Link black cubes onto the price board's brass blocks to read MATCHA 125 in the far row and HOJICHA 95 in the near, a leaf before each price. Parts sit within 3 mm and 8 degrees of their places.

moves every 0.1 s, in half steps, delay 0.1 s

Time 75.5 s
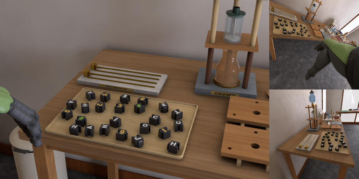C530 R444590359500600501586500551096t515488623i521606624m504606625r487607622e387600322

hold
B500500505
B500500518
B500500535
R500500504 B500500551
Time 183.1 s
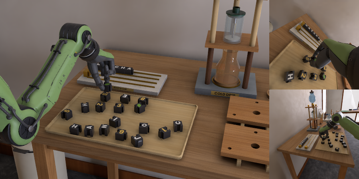C530 R477636497519598492537501593008t515530624i516564625m506544565r490541557e429621417

R559500610501496498500
R559500610501496498500
R554500603501496498500
R546502593503496500500
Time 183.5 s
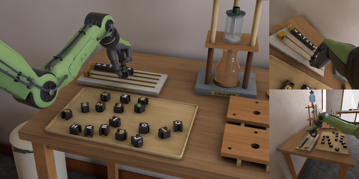C530 R490636520519598492534501594009t515530624i516564625m506545563r490542556e438608437

R540504578
R531508560501498498500
R522510538501498498500
R510506517
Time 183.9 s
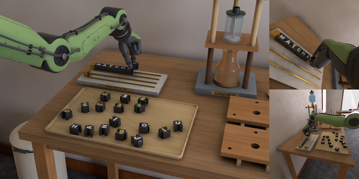C530 R497637536519598493532501595009t515530624i516564625m506545563r490542556e445591452

R502502504
hold
hold
R500504500
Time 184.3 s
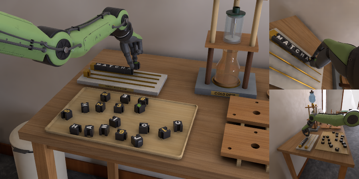C530 R498637537520598493532500595009t515530624i516564625m506545563r490542556e446587454

R500508500
R498510499501498498500
R498510499
R500512500500500500500
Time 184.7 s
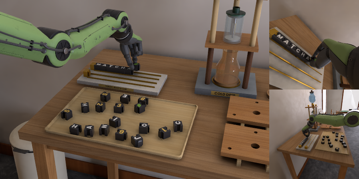C530 R498639537520598494531499595009t515530624i516564625m506545563r490542556e446588454

R500510500
R500510500
R498512499
R498510499
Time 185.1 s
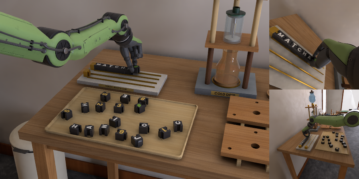C530 R498641537520598494532500595009t515530624i516564625m506545563r490542556e446588454

R497510500
R499510502
R500508500
R500508500t501512497i501489497r500501500
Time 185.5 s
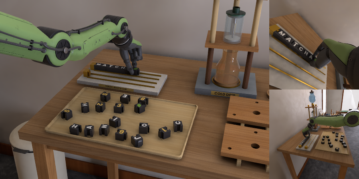C530 R498644537520598494532500595009t515530624i516564625m506545563r490542556e445588454

Rt500504499i500496499r500501500
Rt500499500i500501500r500499500
Rt500498500i500502500r500499500
Rt500497500i500503500
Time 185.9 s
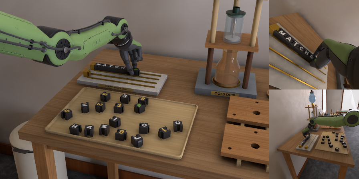C530 R498644537520598494531499595011t515529624i515565625m506545563r490542556e446587454

Rt500496500i500503500
hold
R500500500t500497500m500499505r500499505
Ri500501500m500499507r500499506
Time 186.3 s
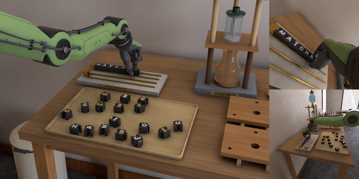C530 R498644537520598494532499595016t515525624i515569625m506544564r490542556e446587454

Rm500499507r500500507
Rm500500505r500499506
Rm500500504
hold
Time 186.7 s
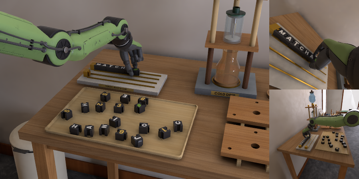C530 R498645537520598494532499595017t515524624i515570625m506543571r490541564e446587454

Rr500500501
Rm500501501
R500496500
R498478499
R501460491t500496500i500504500
R510458463498506499500
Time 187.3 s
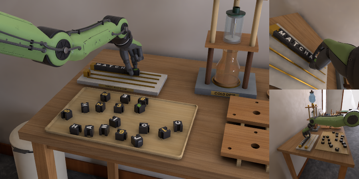C530 R498643537520598494532499595018t515524624i515570625m506544574r490540566e445588454

R516466430498510499500
R519482405498514496500
R523494393498516496500
R526502390496520495500
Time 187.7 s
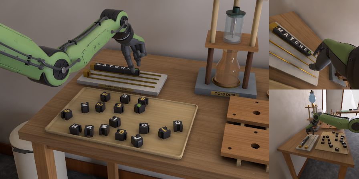C530 R501635524522597492538499593024t515520624i515574625m506544574r490540566e445599443

R527502391496522495500
R527502391496522495500
R527500391496524495500
R527500391495526496500
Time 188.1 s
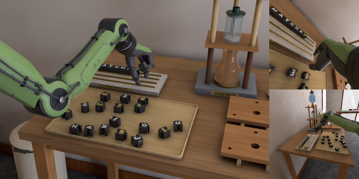C530 R506635500524596487551499586024t515520624i515574625m506544574r490540566e447610425

R526500393495526496500
R525502394495528496500
R525502397495530496500
R525500397495532496500
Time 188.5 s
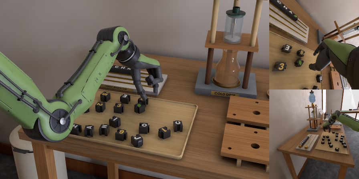C530 R511636477523595480567500574024t515520624i515574625m506544574r490540566e452613407

R526500400495532496500
R523506410495530496500
R520514425497526498500
R514524443496518499500
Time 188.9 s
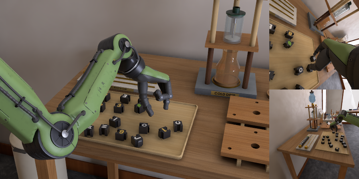C530 R516636456520594472582499557024t515520624i515574625m506544574r490540566e457611391

R509530460496510499500
R505520479
R502508494
hold
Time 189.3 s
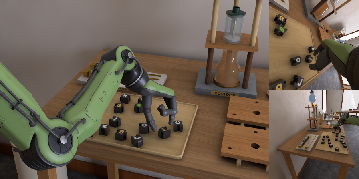C530 R518641446518593469587500549024t515520624i515574625m506544574r490540566e457610384

R499500502500500500500
R500500500
R503510502500498500500
R505522504500494500500
R503526502500492500500
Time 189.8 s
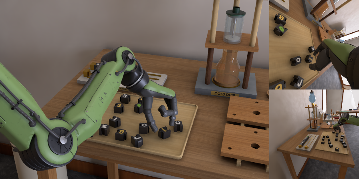C530 R519642446518593469587500549024t515520624i515574625m506544574r490540566e457610384

R502524501500494500500t501504500i500497500
R500514500t501506500i500495500
hold
Rt500505500i500495500
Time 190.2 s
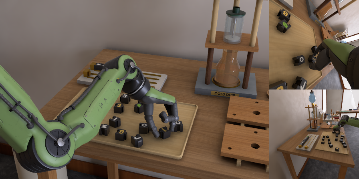C530 R519647447519593469585500553020t515523624i515571625m506544574r490540566e456611383

R499500502t500504500i500495500
Rt500504500i500495500
Rt500501500i500498500
Rt500504499i500496499m500500498r500500499
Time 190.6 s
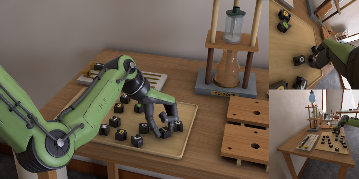C530 R519647447519593470585500553014t515527625i515567626m506544574r490540566e456611383

R500498500m500500497r500500497
R500484500500504500500t500506499i500494499m500500497
R500468503500506500500m500500497r500500497
R496462522500498500500m500500497r500501498
R490468547500484500500r500501498
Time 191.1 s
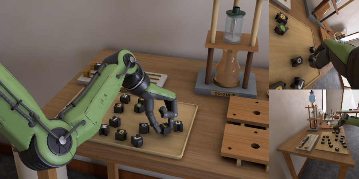C530 R519643448518593469586500551013t515528625i515566626m506544570r490540562e457610384

R488480568500474500500
R486494577500468500500
R489514563500472500500
R492532541500480500500
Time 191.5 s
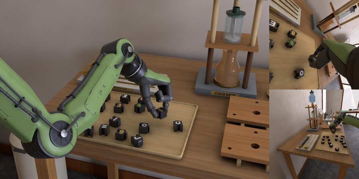C530 R517640462524593473575500567013t515528625i515566626m507544569r490541561e455612394

R495538521500486500500
R498534506500490497500
R496522499493476490500
R493510500485458479500
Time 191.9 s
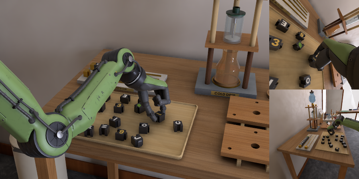C530 R516647466528593475567500574013t515528625i515566626m507544569r490541561e452614397

R491506499484448471500
R492506497485452469500t500504499i501496499
R496504499490470480500t500501500i500498500
R497502500496488492500t500499500i500501500
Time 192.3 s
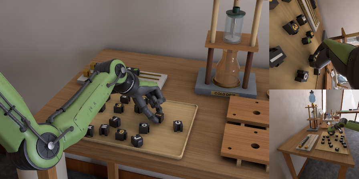C530 R516647465554582479537500593013t515528625i515567626m507544569r490541561e449616390

R499502502t500498500i500502500
Rt500497500i500503500
Rt501496500i500504500
Rt500496500i500504500m500500502r500499502
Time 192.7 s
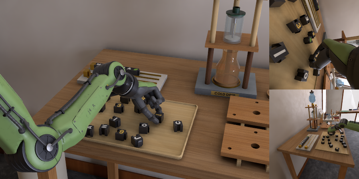C530 R516648466555581480535500594017t515525625i515569626m506544569r490541561e448616389

Rm500499503r500499504
Rt500499500i500500499m500499504r500499504
Rr500500503
R500500500500502503500t500498500i500501500m500500502
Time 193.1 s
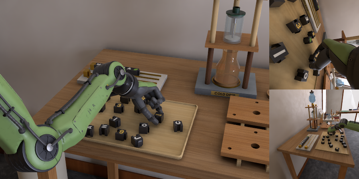C530 R516648466555581480535500594021t515522625i515572625m507543572r490540565e448616389

R502498501505518511500t500496500i500504500m500501502r500500501
R505496504511536523500
R508496503519554531500
R509496501527568534500
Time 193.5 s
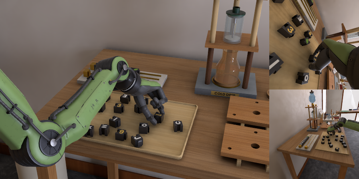C530 R516648466541588476552499586026t515519625i515575625m507544574r490540566e449616392

R511496498533576534500
R511496495536580529500
R507496493541580522500
R505496494544578517500t500503500i500497500
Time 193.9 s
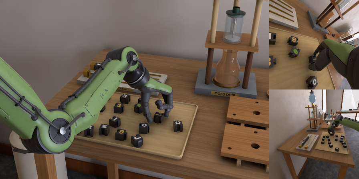C530 R517647466507599486590499544027t515518625i515575625m507544574r490540566e453613399

R501498491549572511500t500506499i500496500m500500499
R500500490551564505500t500503500i500498500m500499500
R499500492547548500500t500504499i500497499
R500500493541534498500t500499500i500499500m500500501
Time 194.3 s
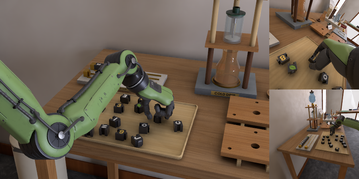C530 R517647466502598521600499494021t515522624i515572625m507543574r490540566e454613394

R500500497526518499500i500500501
hold
hold
R500500500i500500499
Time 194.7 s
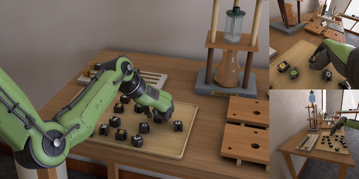C530 R517647466506593536599500483021t515522624i515572626m507544575r490540566e452614388

R500500500500500500500
hold
R502500501t500503500i499497500
Rt501505500i500497500
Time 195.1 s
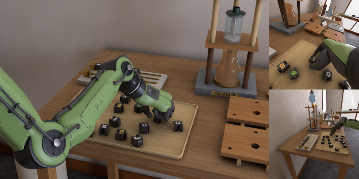C530 R517647466506593536599500483021t515522624i515572625m507544575r490540566e452614388

Rt500504500i500496500
Rt500504500i500496500
Rt500504500i500496500
Ri500496500
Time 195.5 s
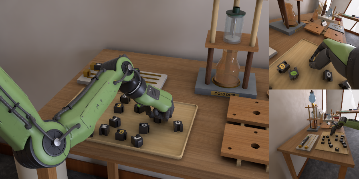C530 R517647466506593535599500483014t515527624i515568625m507544575r490540566e452614389

Rt500504500i500496500
Rt500499500i500499500
Rt500503499i500497499m500500498r500500499
Rm500500497r500500497
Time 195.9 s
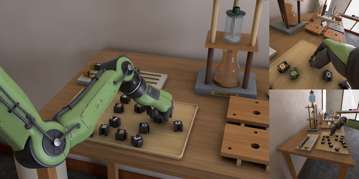C530 R517647466506593536599500483012t515528624i515566626m507544575r490540566e452614389

R500500500498498499500t500505499i500496499m500500497
R500500503484490501500m500500497r500500497
R501498506468478504500m500500497r500501498
R501500508457462501500m500500497r500501498
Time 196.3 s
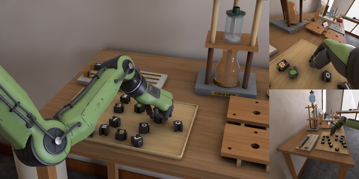C530 R517647466504596528599500488011t515529624i515565625m507544571r490540562e453614390

R500500510454450499500i501496499
R500502507456444495500
R498502506460440491500
R495502506465438487500
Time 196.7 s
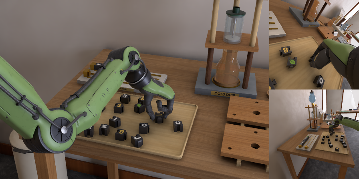C530 R517647466501600497597500526010t515529624i515565625m507544569r490541561e454612398

R495504506469440485500
R495504504475448484500
R496502502481458486500i500497500
R497502500489474492500t500501500i500499500
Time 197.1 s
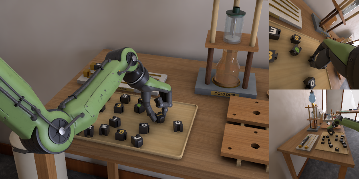C530 R517648466518596479578500563010t515529624i515565625m507544569r490541561e453613399

R499502502495490496500t500499500i500501500
Rt500498500i500502500
Rt500498500
hold
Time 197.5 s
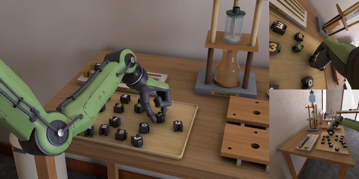C530 R517648467522595477573500569013t515528624i515567625m507544568r490541561e452614398

R500498500502502501500t500497500i500502500m500500502r500500502
R498496503506512505500r500499503
R497492508511522508500i500502500r500499504
R498494506509518509500m499500502
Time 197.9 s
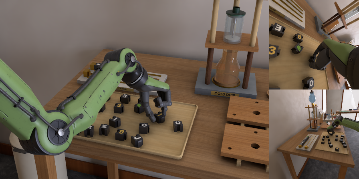C530 R516647467518596479577500564016t515525624i515569625m507544570r490541563e452614399

Rt500499500m499500502r500500502
R498500499502502501500m500500502
Rm500500502r500500501
R500500500m500500502
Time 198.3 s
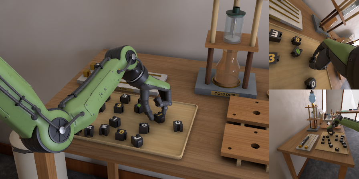C530 R516647468515597481581500559018t515524624i515570625m506544572r490540566e453613400

hold
hold
Rt500503500i499497500
Rt501505500i500495500
Ri500495500
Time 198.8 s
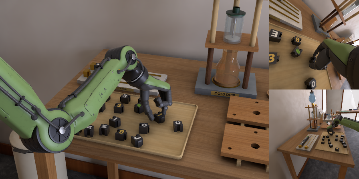C530 R516647468515597481581500559016t515525624i515569625m506543574r490540566e453613400

Rt500504500i500495500
R501500498t500504500i500495500
Rt500501499i500497499
Rt500507498i501492497m500500499r500500498
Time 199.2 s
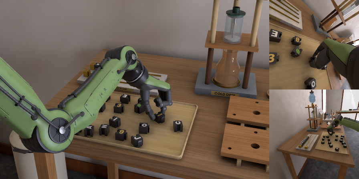C530 R516647468515597481581500559011t515529625i515565626m506544574r490540566e453613400

Rt501513496i502487495m500500497r500500497
R500498500t501516496i502486496
R500480500500502500500m500500497r500500497
R499460504500504500500m500500497r500500497
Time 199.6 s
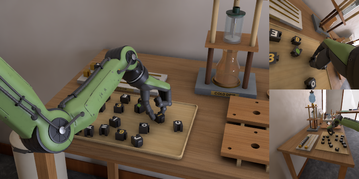C530 R516647468515597480581500559009t515529624i515563625m506544571r490540563e453613400

R494450528500496500500m500500497
R489450556500486500500i502486495m500500497r500500497
R483468581500476500500
R479488596500468500500t502514496m500500497r500501497
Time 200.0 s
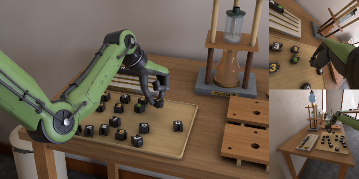C530 R515637476516597481577500564009t515530624i515563625m506544568r490540560e454612406

R479498604500466500500
R480498606500468500500
R478498608502470501500m500500497r500501499
R477500607502472501500
